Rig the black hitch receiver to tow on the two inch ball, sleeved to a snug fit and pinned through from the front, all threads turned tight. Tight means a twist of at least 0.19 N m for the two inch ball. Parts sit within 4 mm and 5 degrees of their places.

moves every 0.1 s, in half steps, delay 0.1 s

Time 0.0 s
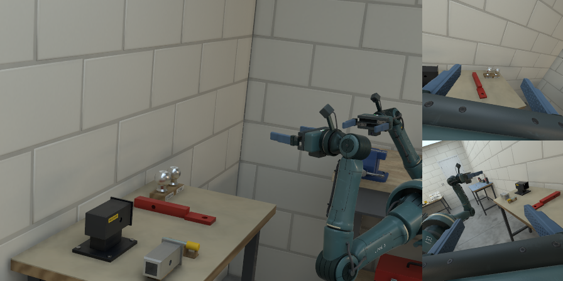C514 R635606760434507425426510566110e715662804 L561593658432507573573495568110e595663605

hold
B502501502
B506505506
B511509512
B517515518
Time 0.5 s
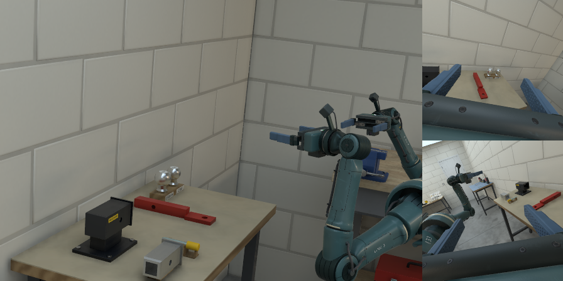C514 R631606759436507424425510565110e711662805 L559593656431507572572495569110e594663604

B523519523
B529524529
B534528534
B537531538
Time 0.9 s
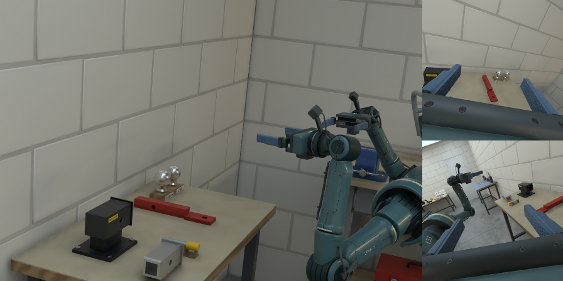C514 R610606754442507419420510559110e686662806 L547593645426507566566495575110e586663596

B540534541
B543537545
B546540547
B547541549
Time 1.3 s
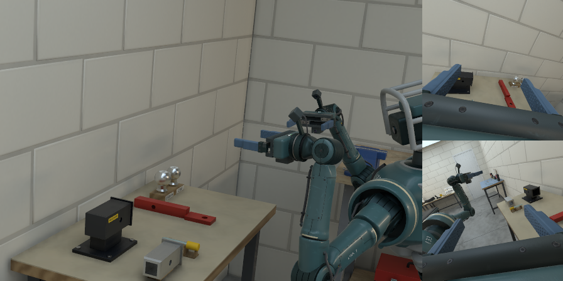C514 R579606742453507412413510548110e647662803 L529593626418507556556495583110e574663583

B547541549
B547541550
B547541549
B546540548
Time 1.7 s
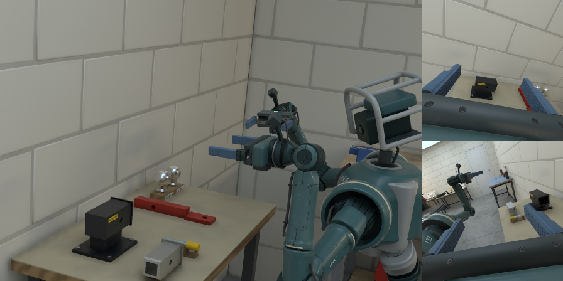C514 R545606724466507406407510535110e604662794 L513593602411508544544495590110e564663566

B544538545
B541535542
B537532539
B533528535
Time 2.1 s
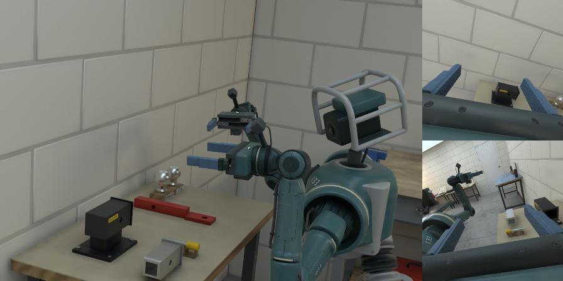C514 R518606705478507403403510523110e568662782 L501593580406508533532495595110e557663550

B529524530
B524520525
B519515519
B513510513
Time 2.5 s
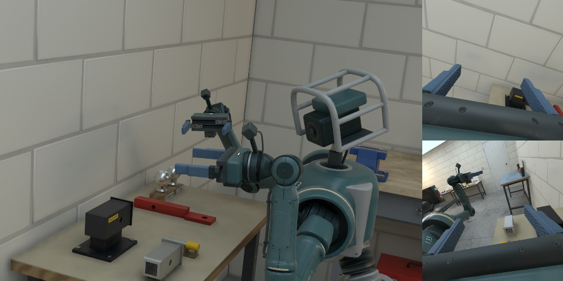C514 R503606691485507401402510515110e548662772 L496593565404508525525495597110e553663540

B507505507
hold
hold
hold
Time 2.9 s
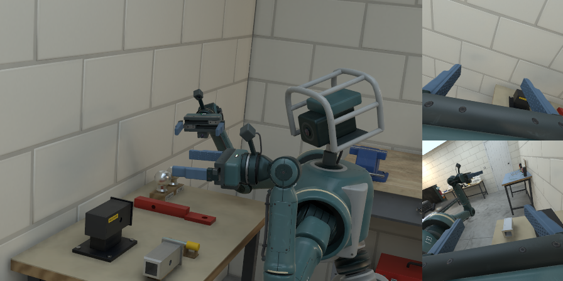C514 R501606689486507401402510514110e544662771 L495593563403507524524495597110e553663538

hold
hold
E492502
E470506
E438512
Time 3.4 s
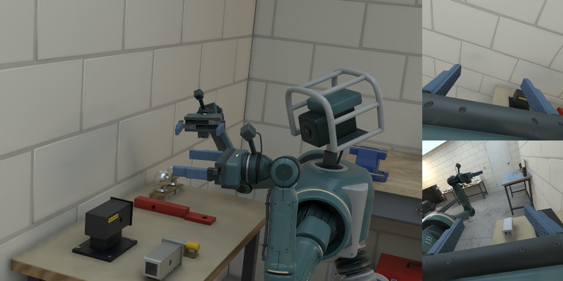C514 R501606689486507401402510514110e544662771 L495593563403507524524495597110e553663538

E403519
E377524
E364527
E368526
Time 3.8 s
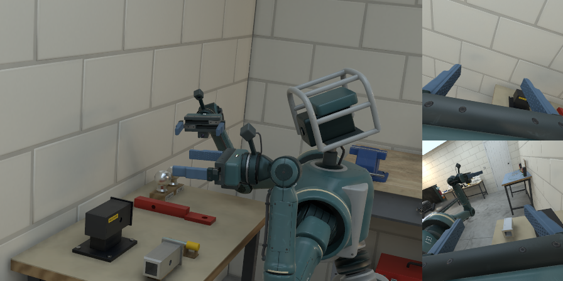C514 R501606689486507401402510514110e544662771 L495593563403507524524495597110e553663538

E386523
E418516
hold
hold
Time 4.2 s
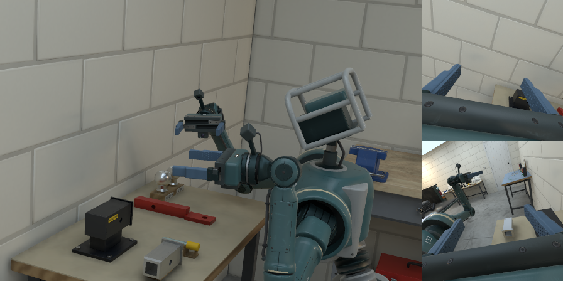C514 R501606689486507401402510514110e544662771 L495593563403507524524495597110e553663538

hold
hold
hold
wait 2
R498506490506500499462
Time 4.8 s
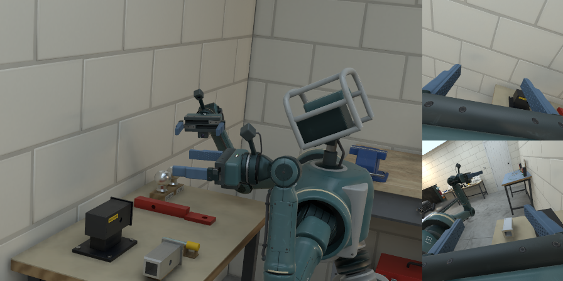C514 R501606689486507401402510514110e544662771 L495593563403507524524495597110e553663538

R497516477513502499500
R492530456523504497500
R489542439531504496500
R486556421539506494500
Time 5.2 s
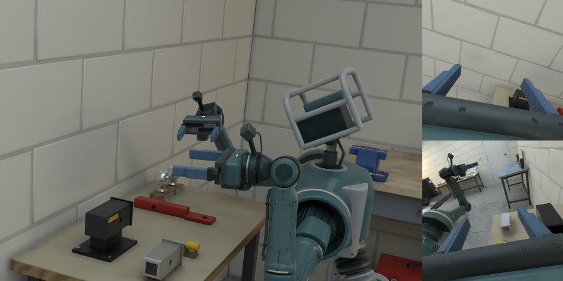C514 R500611681485522404402510518078e541657769 L495593563403507524524495597110e553663538

R483568409543508493500
R480574404541508493500
R481578406537508495500
R483582409533506497500
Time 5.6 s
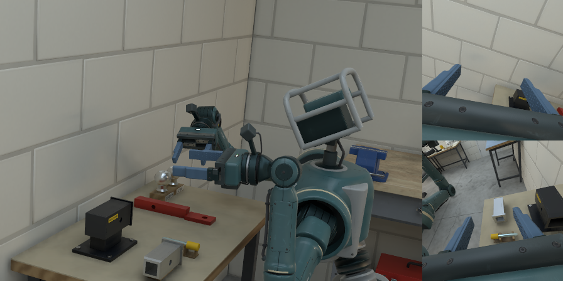C514 R496626662481549415404508525072e532648760 L495593563403507524524495597110e553663538

R484582411527506497500
R484584413522506499500
R485586415518508501500
R484588418513508501500
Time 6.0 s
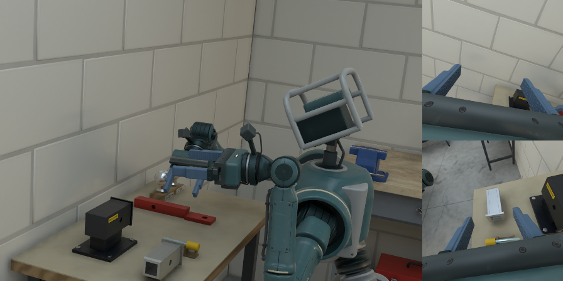C514 R493644644478563425405503531072e526646747 L495593563403508524524495597110e553663538

R485586419509506501500
R487576429507504501500
R490562441505504502500
R492544460503504503500
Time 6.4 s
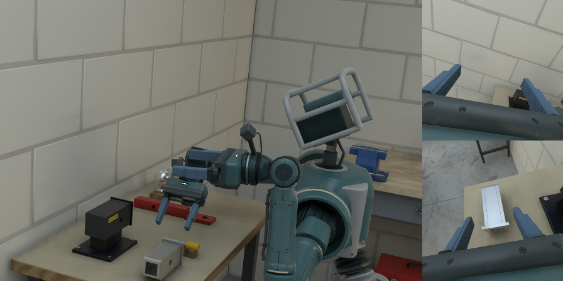C514 R491659629475567430406501534072e523650735 L495593563403508524524495597110e553663538

R494530476
R498514490
hold
hold
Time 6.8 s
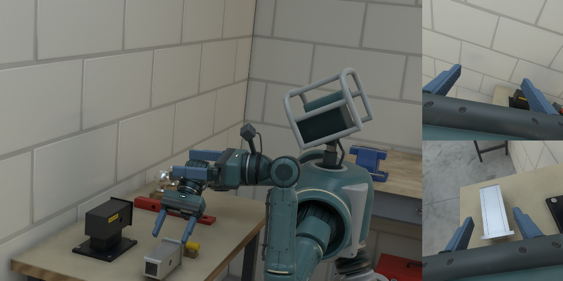C514 R490663626474567431406500535072e523651732 L495593563403507524524495597110e553663538

hold
R498506496
R497514493
R495528489
R494534487
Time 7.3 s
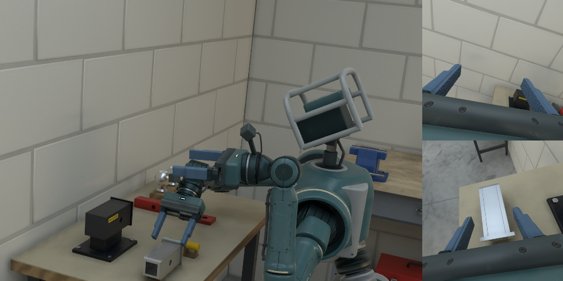C514 R489666624474567431406500535072e523653732 L495593563403507524524495597110e553663538

R494536487
R495530489
R497522493
R498512494
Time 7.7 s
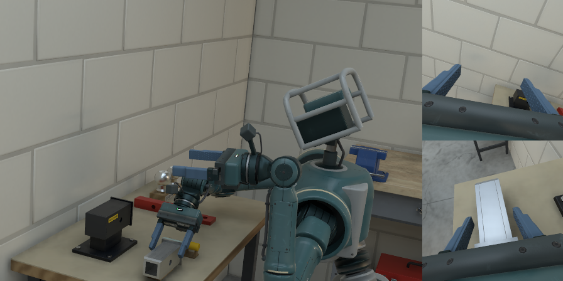C514 R489673622474567431406500535072e523656730 L495593563403507524524495597110e553663538

hold
R500502500
R500500500498500501466
hold
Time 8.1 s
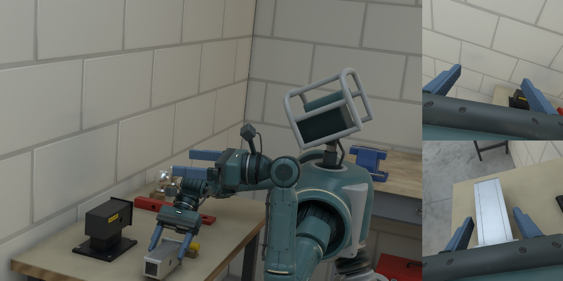C514 R488673622474567430406500535071e524656730 L495593563403507524524495597110e553663538

hold
hold
hold
hold
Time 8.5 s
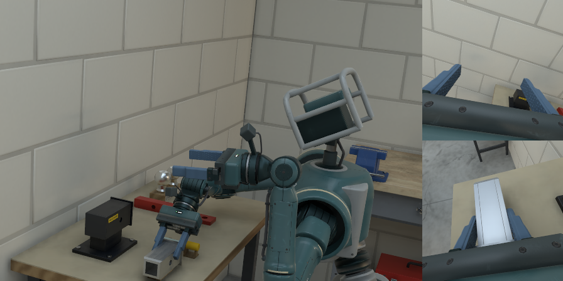C514 R488673622474566430406500535050e524657730 L495593563403507524524495597110e553663538

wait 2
R500494500
R501486502
R501472506
R499458513
R497450534
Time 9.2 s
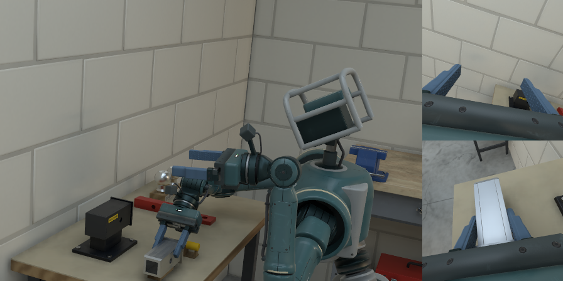C514 R488670622474567430406500535050e523654730 L495593563403507524524495597110e553663538

R495450554
R494456577
R491462591
R490466602
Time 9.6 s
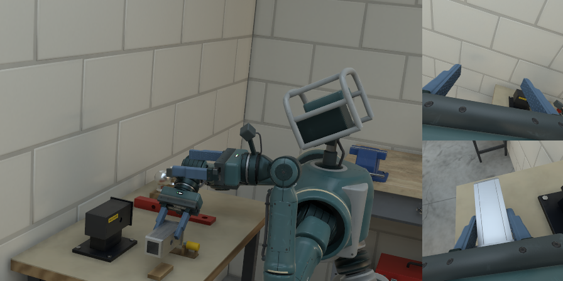C514 R487661635474567430406500535050e525651742 L495593563403507524524495597110e553663538

R488466608
R486470608
R484472609
R481476608
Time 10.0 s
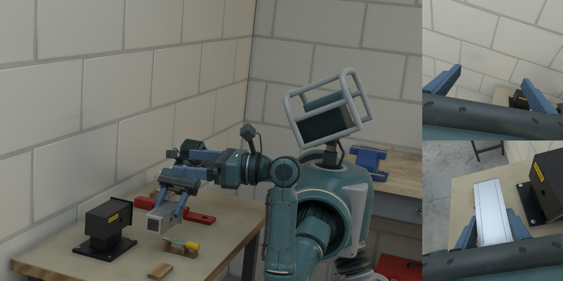C514 R484655657474567430406500535050e531650757 L495593563403507524524495597110e553663538

R477480608
R467488601
R456498595
R444514578
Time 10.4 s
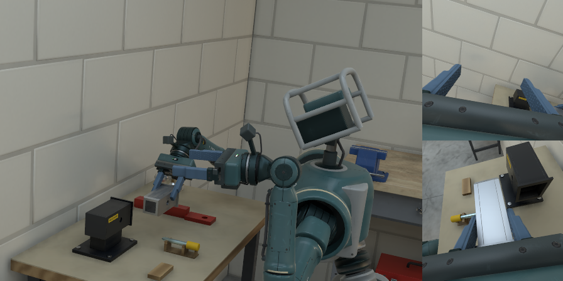C514 R478652678474567430406500535050e538650767 L495593563403507524524495597110e553663538

R437526560
R437534536
R444536517499502503500
R459530505
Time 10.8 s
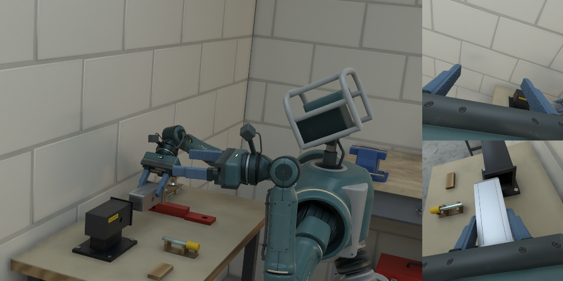C514 R465657689474567430406500535050e537652765 L495593563403508524524495597110e553663538

R474518500
R488506498
hold
R500498500
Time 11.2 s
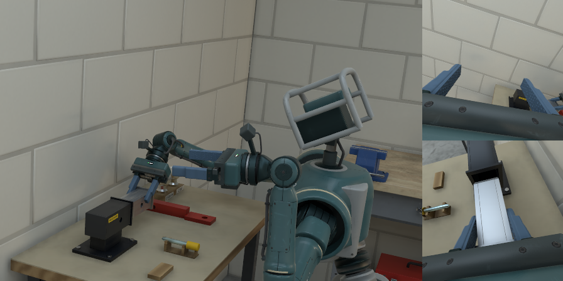C514 R460661689473566430406499535050e535653763 L495593563403508524524495597110e553663538

hold
hold
R500496496497500499500
R499496492
R494496485497498499500
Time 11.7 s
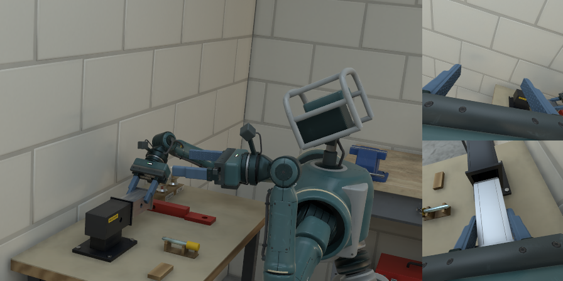C514 R460661688473566430406500535050e535653763 L495593563403508524524495597110e553663538

R492496482
R493498479
R494496481500500500500
R493496479
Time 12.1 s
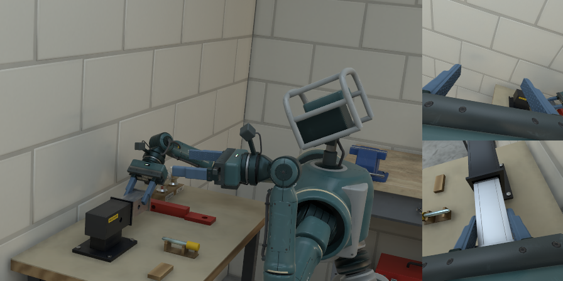C514 R459661685474566430406501535050e533653759 L495593563403508524524495597110e553663538

R492496475
R488498472
R488496468
R488498468
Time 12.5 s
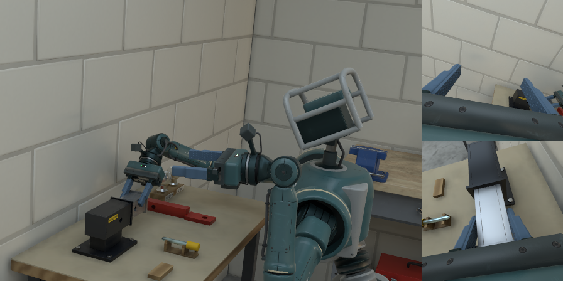C514 R456661679475566430406501534050e530652755 L495593563403508524524495597110e553663538

R488498468
R489496470
R490496472
R493496479
